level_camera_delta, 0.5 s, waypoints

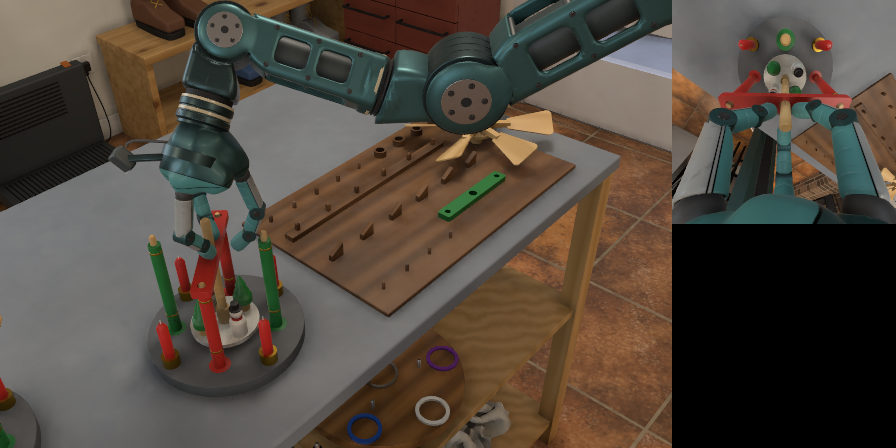R -171 522 671, -1 100 -1, 49 1 87, 24, tips 0 -19 151, 17 10 150, -20 11 153. Base. Camera 690, -3 60 80, 100 5 0

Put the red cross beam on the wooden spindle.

R499486501501500498512t500490504i507504504m500500500 B500500500
